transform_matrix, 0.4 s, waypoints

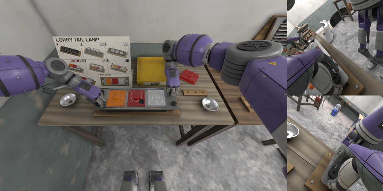R 470 -154 57, 0 0 -100, -100 -7 0, 32, tips 15 23 124, 24 70 125, 6 70 126, -10 40 66. L 386 237 57, 0 -1 -100, 23 97 -1, 32, tips 14 -23 124, 24 -70 125, 6 -70 125, -10 -40 66. Base. Head 0 54. Camera 113 0 511, 58 0 -81, 0 -100 0
right matrix: 0.072 -0.997 0.002 0.470 -0.997 -0.072 -0.005 -0.154 0.005 -0.002 -1.000 0.057; gripper: 0.032; thumb: 0.015 0.023 0.124; index: 0.024 0.070 0.125; middle: 0.006 0.070 0.126; ring: -0.010 0.040 0.066
left matrix: -0.973 0.233 0.002 0.386 0.233 0.973 -0.007 0.237 -0.004 -0.006 -1.000 0.057; gripper: 0.032; thumb: 0.014 -0.023 0.124; index: 0.024 -0.070 0.125; middle: 0.006 -0.070 0.125; ring: -0.010 -0.040 0.066
base: 0.000 0.000 0.000
head: -0.001 0.948

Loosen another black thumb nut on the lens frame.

right matrix: -0.765 -0.645 0.001 0.470 -0.645 0.765 -0.003 -0.155 0.002 -0.003 -1.000 0.057; gripper: 0.031; thumb: 0.015 0.024 0.124; index: 0.024 0.070 0.126; ring: -0.010 0.041 0.065
left matrix: -0.375 0.927 -0.001 0.387 0.927 0.375 -0.004 0.236 -0.003 -0.002 -1.000 0.057; thumb: 0.015 -0.022 0.124
head: -0.001 0.946
